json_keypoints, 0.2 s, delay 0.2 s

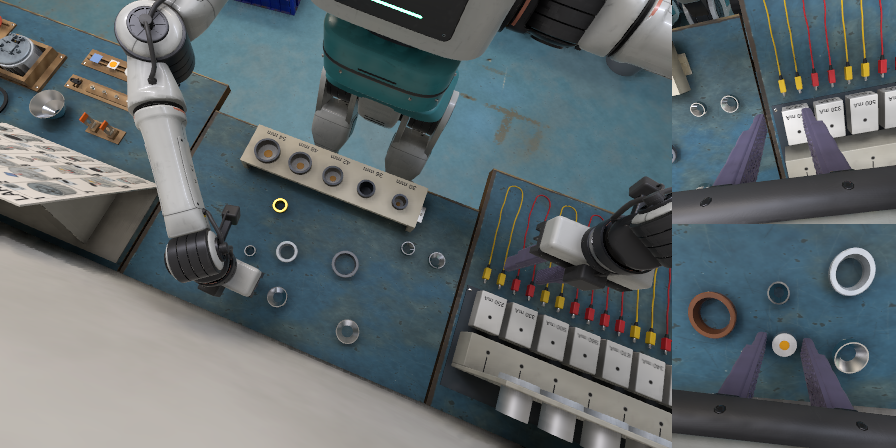R 594 -95 16, 0 0 -100, 0 100 0, 43. L 381 385 163, 1 0 -100, 1 100 0, 45. Base. Camera 600 97 720, -27 -8 -96, -41 91 4
{"right": {"points": [594.6, -95.6, 136.4, 594.1, -127.1, 16.3, 594.4, -63.7, 16.5]}, "left": {"points": [380.1, 384.3, 282.6, 381.1, 417.1, 162.7, 380.5, 352.4, 162.5]}, "base": [0.0, 0.0, 0.000]}

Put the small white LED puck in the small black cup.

{"right": {"points": [593.0, -94.6, 140.8, 592.6, -115.8, 20.8, 592.8, -72.9, 20.9]}, "left": {"points": [380.2, 384.1, 282.5, 381.1, 416.9, 162.6, 380.5, 352.2, 162.4]}}
